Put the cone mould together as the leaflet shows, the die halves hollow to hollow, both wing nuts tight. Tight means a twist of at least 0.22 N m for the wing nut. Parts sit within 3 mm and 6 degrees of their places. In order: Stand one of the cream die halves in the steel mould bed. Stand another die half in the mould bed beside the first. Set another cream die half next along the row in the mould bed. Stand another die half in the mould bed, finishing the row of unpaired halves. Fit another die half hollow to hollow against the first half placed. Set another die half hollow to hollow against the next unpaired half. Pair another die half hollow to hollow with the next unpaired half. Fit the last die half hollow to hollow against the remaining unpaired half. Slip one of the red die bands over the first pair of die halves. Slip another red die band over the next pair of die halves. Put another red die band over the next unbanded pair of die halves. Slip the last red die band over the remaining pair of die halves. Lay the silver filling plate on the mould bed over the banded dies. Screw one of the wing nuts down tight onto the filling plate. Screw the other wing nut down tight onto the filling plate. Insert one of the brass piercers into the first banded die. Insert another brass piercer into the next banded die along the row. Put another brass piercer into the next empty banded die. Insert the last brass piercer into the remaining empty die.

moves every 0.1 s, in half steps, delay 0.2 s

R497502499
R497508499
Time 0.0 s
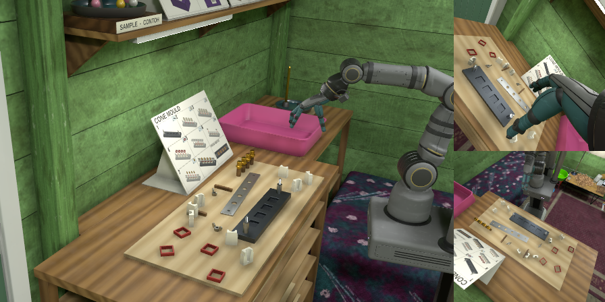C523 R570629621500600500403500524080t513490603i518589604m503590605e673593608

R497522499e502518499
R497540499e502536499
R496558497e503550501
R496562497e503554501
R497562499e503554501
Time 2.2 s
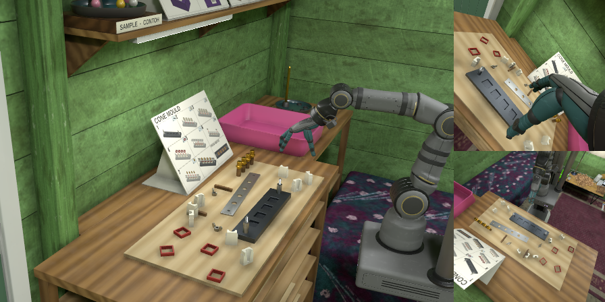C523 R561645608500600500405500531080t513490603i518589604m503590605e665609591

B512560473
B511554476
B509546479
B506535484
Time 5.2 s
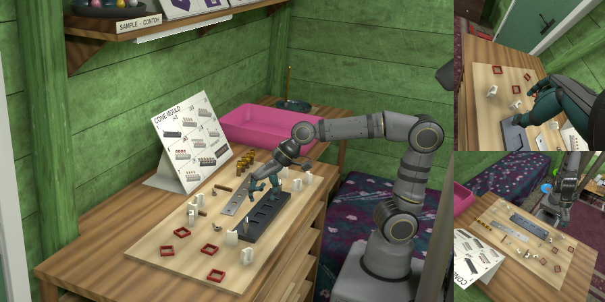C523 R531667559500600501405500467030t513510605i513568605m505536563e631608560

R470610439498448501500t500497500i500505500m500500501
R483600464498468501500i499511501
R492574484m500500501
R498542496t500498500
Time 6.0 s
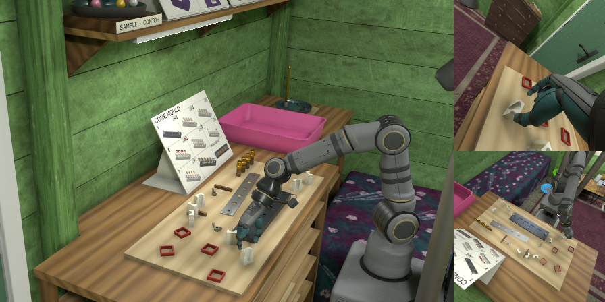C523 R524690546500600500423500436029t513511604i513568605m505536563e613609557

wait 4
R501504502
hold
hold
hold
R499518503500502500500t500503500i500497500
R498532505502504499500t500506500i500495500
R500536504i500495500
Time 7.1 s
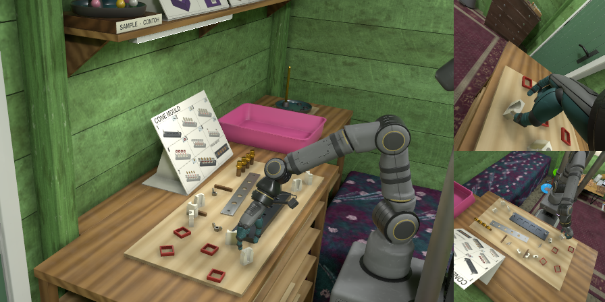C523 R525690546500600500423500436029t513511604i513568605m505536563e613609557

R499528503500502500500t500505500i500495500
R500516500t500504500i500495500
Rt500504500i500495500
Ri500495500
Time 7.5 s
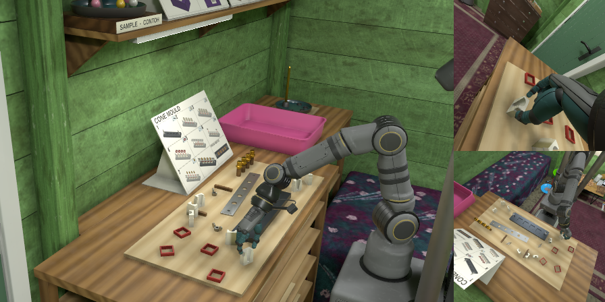C523 R524695547500600501422501437021t513516604i513563605m505536563e610610557

Rt500504500i500495500
Rt500502500i500498500
Rt500506499i501494499m500500498
Rt500510497i501490497m500500497
R501498502
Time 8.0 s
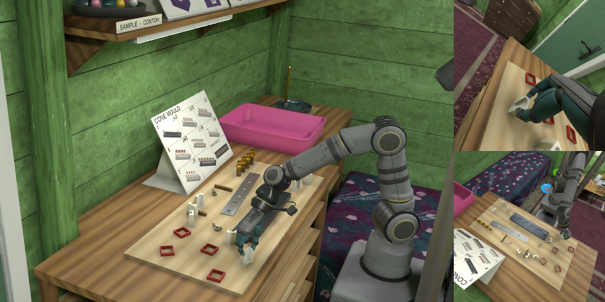C523 R524696547500600500422500437016t513519605i513559606m505536562e610610557

R501470502t501512497i501489497m500500497
R499436503m500500497
R501402511500498500500
R503386530500492500500m500500497
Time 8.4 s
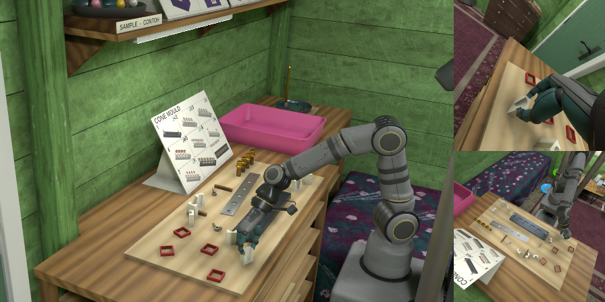C523 R524694547500600500422500437014t513520604i513558605m505536559e611610557

R506404568500482500500
R511436606500472500500
R513472633499464498500m500500498
R513492642499460498500
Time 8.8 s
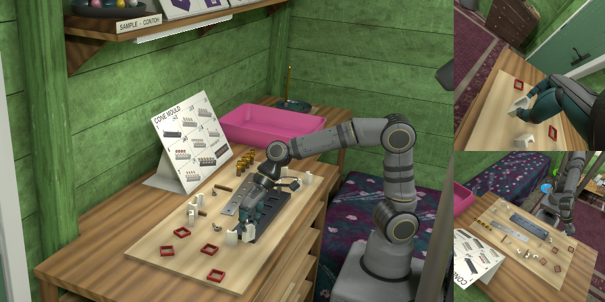C523 R525676551500600500425500434014t513520604i513558605m505536556e617609559

R513504647500458500500
R513514642500460500500m500501499
R513546623500466500500
R510578595500474500500
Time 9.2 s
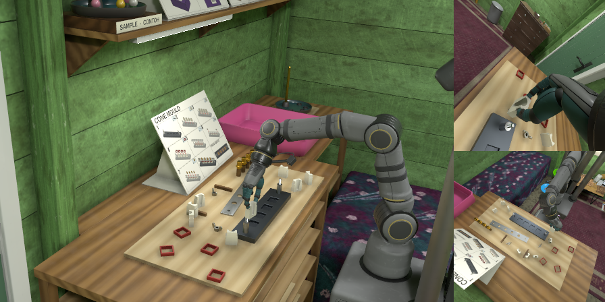C523 R527673578500600500444500417014t513520604i513558605m505536554e604612564

R506594555500484500500
R503588525
R501560506
hold
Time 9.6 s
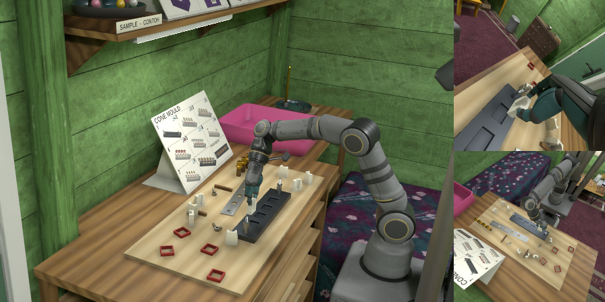C523 R529683593500600500457500410015t513520604i513558605m505537553e596617570

hold
hold
hold
hold
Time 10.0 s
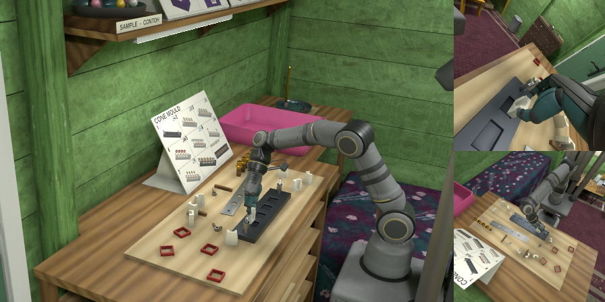C523 R529690594500600500457500410015t513520604i513558605m505537553e594619571

hold
R502504499
hold
R502508499501502502500
R502512499e497500493
R502516499
R501516502
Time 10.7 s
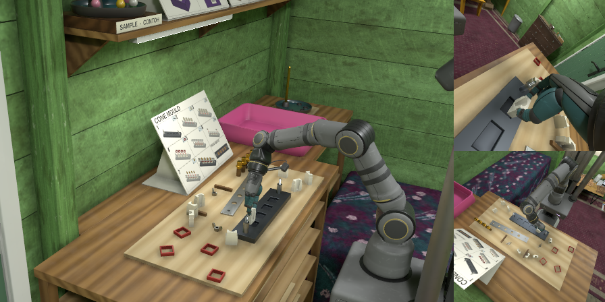C523 R529691594500600500457500410015t513520604i513558605m505537553e594619571

R501516502
R501514502
R500510500
hold
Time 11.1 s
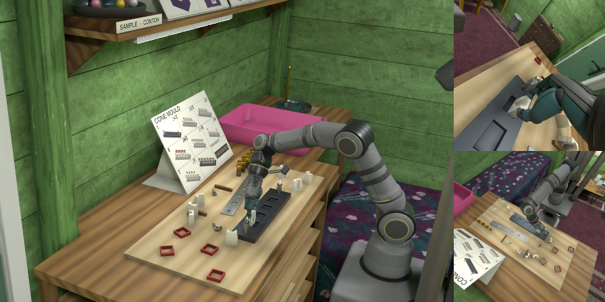C523 R529693594499600501457500410015t513520604i513558605m505537553e593619570

hold
Rt501506499i501494499
R500502500t500501500i500499500
Rt500499500i500501500
Rt500499500i500502500
R500500500t500498500i500502500
R500496500t500498500i500503500
R500486500t500496500i500504500
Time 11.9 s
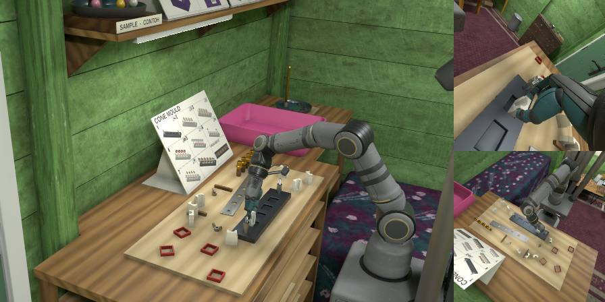C523 R529694593499600501457500410018t513518604i512560605m505537553e593619570

R495480504t500498500i500502500m500500502
R476484518504506505500t500494500i500506500m500499505
R449492536511514508500m500499506
R420500554516522515500m500499506
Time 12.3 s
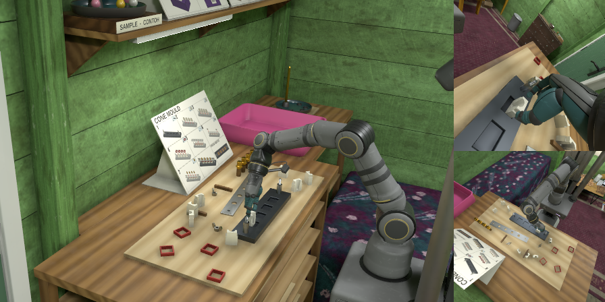C523 R529691594499600501456500410022t512515604i512563605m505537554e594619570

R400502568519528520500m500500504
R391504577520530524500
R385504580519532526500m500501502
R385504580520532528500m500500501
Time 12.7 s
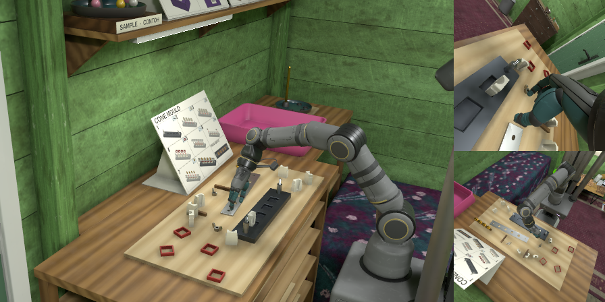C523 R513690605490599512443504418028t512511604i512568605m505536561e587624574

R389504578518530529500
R403502567515526526500
R426502554512520521500e468548517
R454502533507512514500
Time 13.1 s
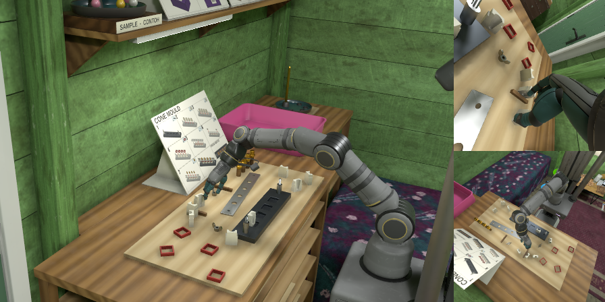C523 R495690617480595524430503428029t512511604i512568605m505536562e581631577

hold
R494504505502502504500
R498502501
hold
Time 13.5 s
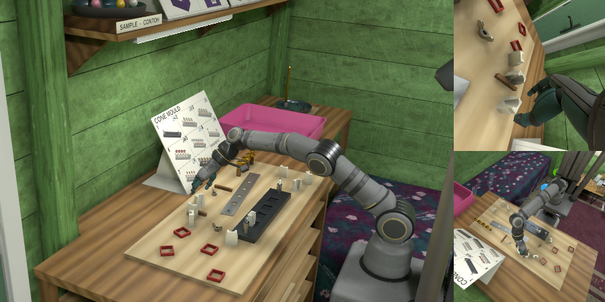C523 R487690623474592529425500433029t512511604i512568605m505536562e577638580

hold
hold
R501516502t500505500i500495500
R501530502500498500500
R499534503t500505500i500495500
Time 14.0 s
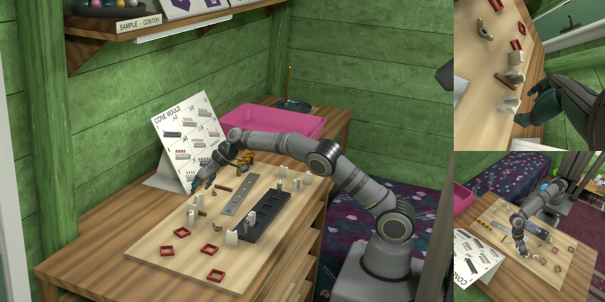C523 R487690623474592529425500434029t512511604i512568605m505536562e577638580

R501528502500498500500t500504500i500495500
R501518502t500504500i500495500
Rt500504500i500495500
Rt500504500i500495500
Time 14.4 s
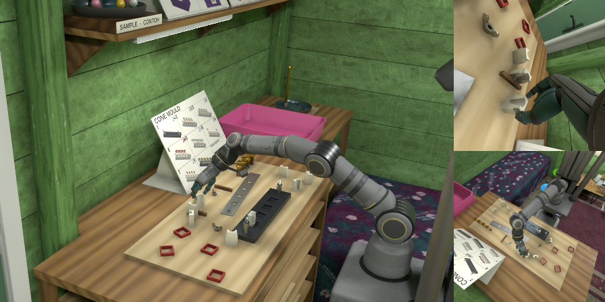C523 R487695623474592529426500433020t513516604i512561605m505536562e577639581

R500502500t500504500i500495500
Rt500503499i500497499
Rt500507498i501493498m500500498
Rt501510498i502490497m500500497
R504498498
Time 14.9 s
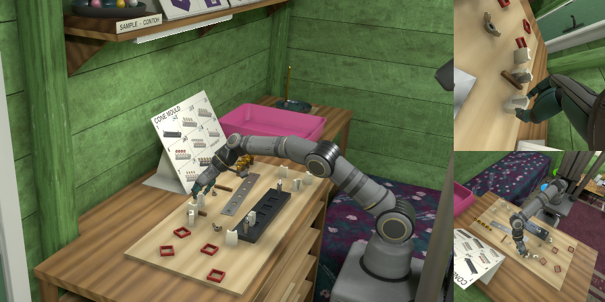C523 R487695623474592529426500433016t513519604i512558605m505536562e577639581

R517476494500496500500t501511498i502490498m500500497
R539456488500490500500i501490498m500500497
R579458475500482500500
R613474463499474498500
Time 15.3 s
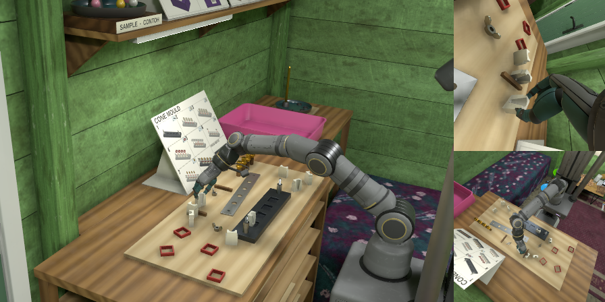C523 R489693623474592529427500432015t513520604i513557605m506536559e577638580

R637492454499468498500t501510498m500500497
R647500451499466498500
R649502450497466499500
R646504452497466499500
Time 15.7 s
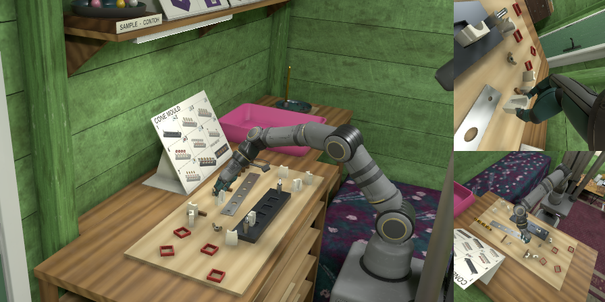C523 R511688616469592524440500420015t513520604i513557605m506536555e592621575

R622508459500472500500m500501499
R595512467500478500500
R558512481499486498500
hold
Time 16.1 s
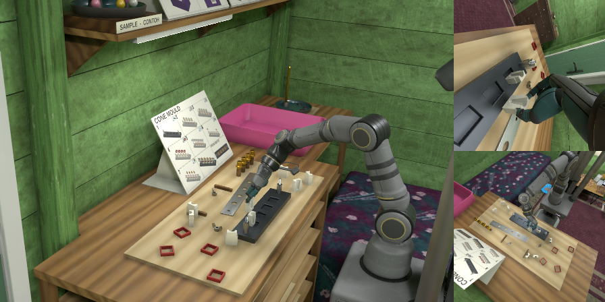C523 R532689608464592518454500411015t513520604i513557605m506537554e606613571

hold
hold
hold
hold
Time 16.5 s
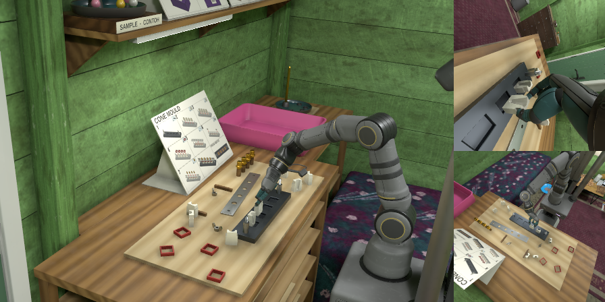C523 R536690607465592517457500410015t513520604i513557605m506537554e607612571

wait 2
R501506502501500502500
R501510502502500504500
R501514502
R501514502
R500516500
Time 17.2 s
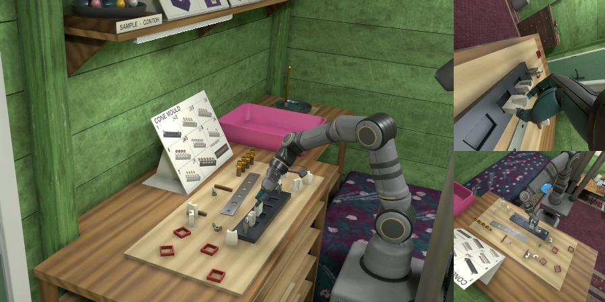C523 R536691607464592517457500410015t513520604i513557605m506537554e607612571

R500516500
R500514500
R500510500
hold
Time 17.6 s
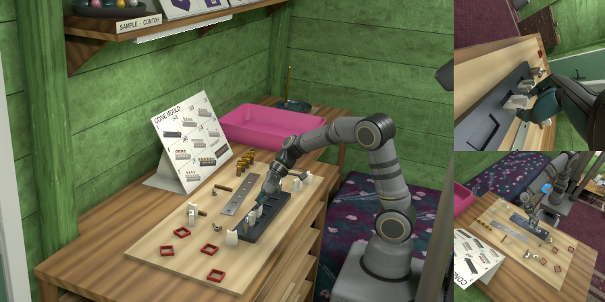C523 R536693607463591517457500410015t513520604i513557605m506537554e606613571

hold
Rt501506499i501494499
R500502500t500501500i500499500
Rt500499500i500501500
Rt500498500i500502500
R500500500t500498500i500502500
R500496500t500498500i500503500
R500486500t500495500i500505500m500499503
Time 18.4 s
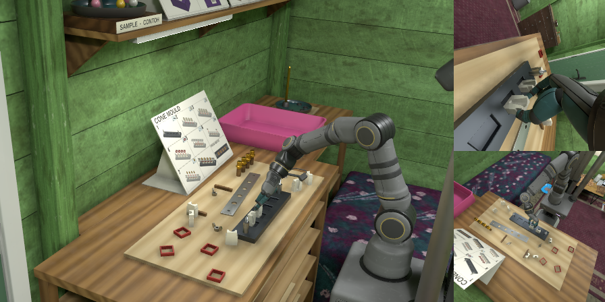C523 R536693607463591517457500410019t512517604i512560605m506537554e606613571

R502476504500502500500t500499500i500503500m500500505
R509458514496512500500t500495500i500506500m500500505
R518448529489526501500m500500505
R538458555478548500500m500500504
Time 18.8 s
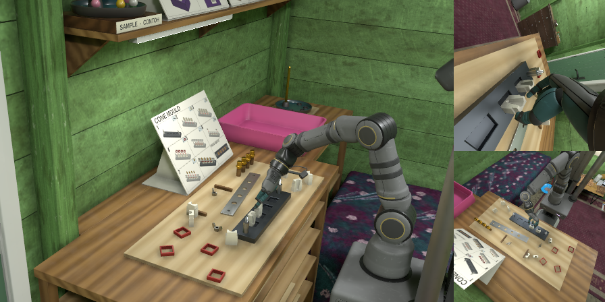C523 R536690607464592517457500410023t512514604i512563605m506537557e607612571

R553478577470568501500
R564494591466582499500m500500502
R566500595466588499500
R566502595468588498500
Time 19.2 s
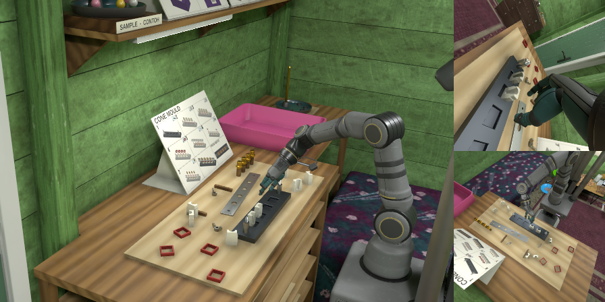C523 R543684617468594515432489428028t512511604i512567605m506537561e612611570

R566504595470590497500
R568502594471590496500
R568502594476590496500
R568502596478590495500e504498498
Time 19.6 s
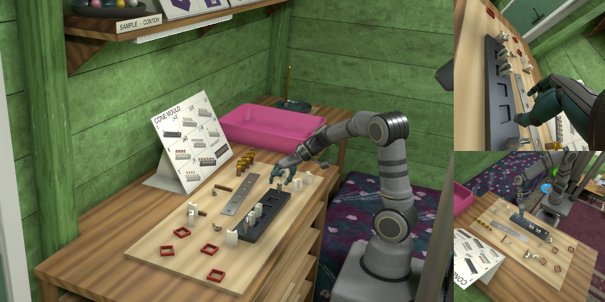C523 R556684635478597510404480483029t512511604i512568605m506537562e616610571

R567502597479592493500
R564502596480592492500
R566502595482592491500
R566502595484592490500
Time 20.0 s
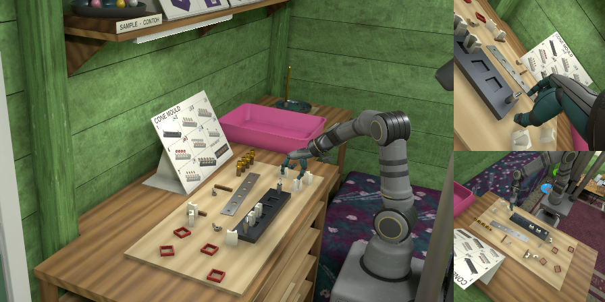C523 R568684651486599506409485538029t512511604i512568605m506537562e616610572

R566502595486594489500
R564504596489594487500
R562508592494590487500e423532524
R548526572497570488500
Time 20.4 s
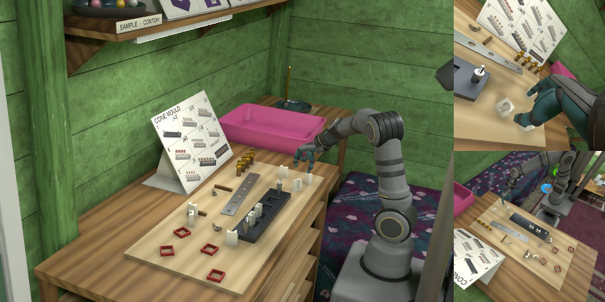C523 R581684668495600502443496582029t512511604i512568605m506537562e611612574

R532544549498546492500
R516542523500524496500
R507526510
hold
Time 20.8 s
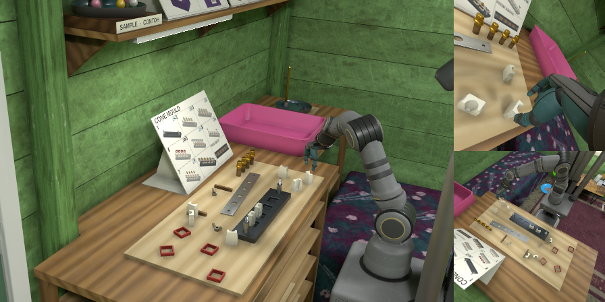C523 R588689678500600500473500596029t512511604i512568605m506537562e600618579

hold
hold
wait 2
R496520502497498499500t500505500i500495500
R497534504
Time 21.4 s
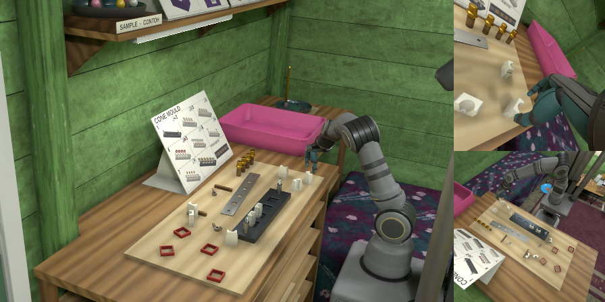C523 R588690678500600501474499597029t512511604i512568605m506537562e600618579

R497538504t500505500i500495500
R499528503t500504500i500494500
Rt500504500i500494500
R500508500t500504500i500494500
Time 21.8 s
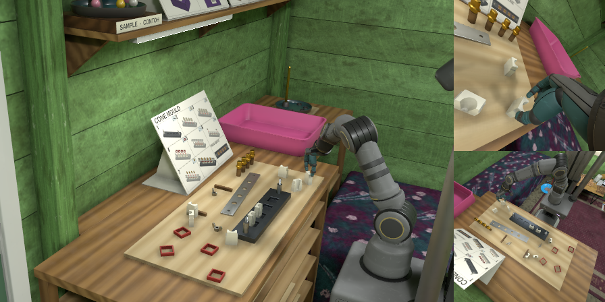C523 R587694678500600499473501596022t512515604i512563605m506537562e599619581

Rt500504500i500494500
Rt500501500i500497500
Rt501505499i501494498m500500499
Rt501509498i502490497m500500497
Rt501511498i502489497
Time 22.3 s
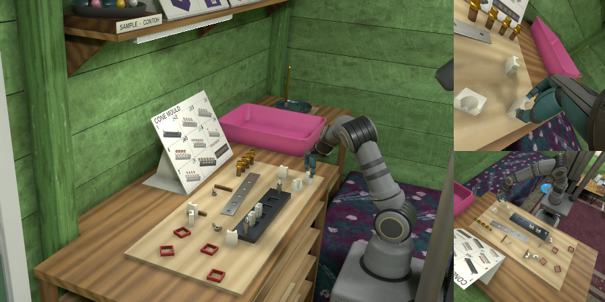C523 R587696678500600500474500596016t512518605i512557606m506537562e599619581

R500496500t501512497m500500497
R500466500i501489497m500500497
R496430497
R484400481500506500500t501511498m500500497
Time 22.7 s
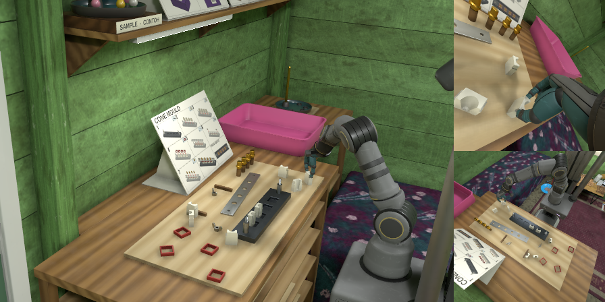C523 R587694678500600499473501596015t513519604i513557605m506537558e599619581

R466392457500516500500e491482431
R438422423500528500500e470492406
R417458398500538500500m500500498
R405486382499542498500
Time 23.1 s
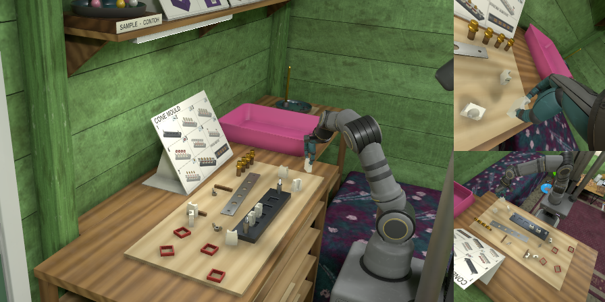C523 R584679674500600500478500598015t513519604i512556605m506537556e599616575

R402494376500544500500
R402498374500546500500m500501498
R402502374500546500500
R399504373499546498500e445582404
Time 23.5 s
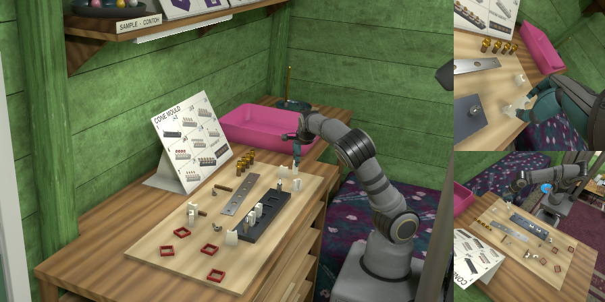C523 R566675651500600499506501600015t513519604i512556605m506537554e587622550

R402510374499544498500e453582421
R409532384499542498500
R421560401500536500500
R446584435500524500500
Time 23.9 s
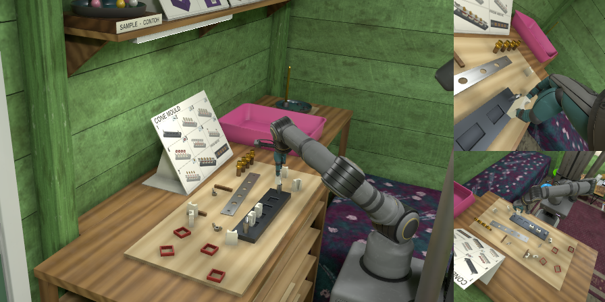C523 R549676630500600500532500595016t513519604i512556605m506538553e579636535

R473586467
R492562488
R498534496498502501500
R500512500
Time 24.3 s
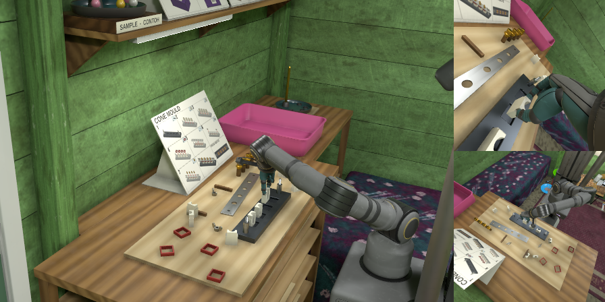C523 R542688622500600500542500591016t513519604i512556605m506538553e576643531

hold
hold
hold
hold
R501504502
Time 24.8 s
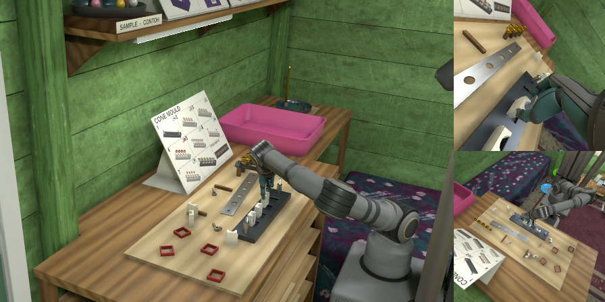C523 R542690621500600499543501590016t513519604i512556605m506538553e575644530

R501506502499498498500
R503508501
R502512499
R500514500
R500516500
R501516502
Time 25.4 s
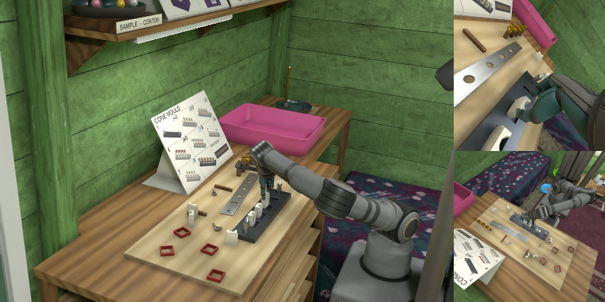C523 R542691621500600499542501591016t513519604i512556605m506538553e575644530

R501516502
hold
hold
hold
